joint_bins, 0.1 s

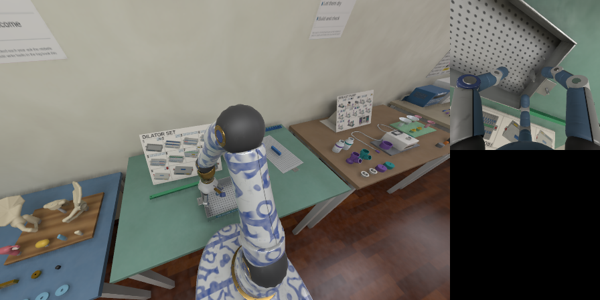R joints -3 24 8 129 -6 27 -73, 404 65 71, 0 1 -100, 1 100 1, 64, tips 0 -40 146, 34 20 147, -34 20 147. Torso joints 580. Base. Camera 17 122 768, 67 -25 -70, -34 -94 0

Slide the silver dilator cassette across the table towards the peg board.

127 131 127 128 127 125 129 116 128 128 128 128 128 128 128 128 128 128 128 128 128
